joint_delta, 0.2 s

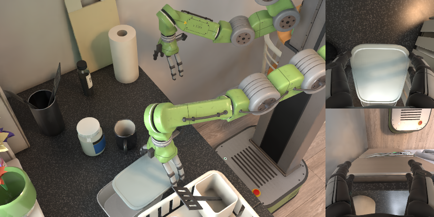R joints 29 -37 91 60 118 150 -1, 389 -365 26, 0 0 -100, 0 100 0, 126, tips 18 -74 147, 18 74 147, -18 74 147, -18 -74 147. L joints -12 71 -4 35 134 128 64, 701 62 83, 0 0 -100, -13 99 0, 126, tips 19 72 146, 18 -71 146, -18 -78 143, -18 79 143. Torso joints 706. Camera 1007 531 1056, -35 -53 -77, -83 55 0

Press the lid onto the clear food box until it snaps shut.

R500501500500500500500500t500500500i500500500m500500500r500500500 L500502499498501498501500t500501500i500499500m500499499r500501500
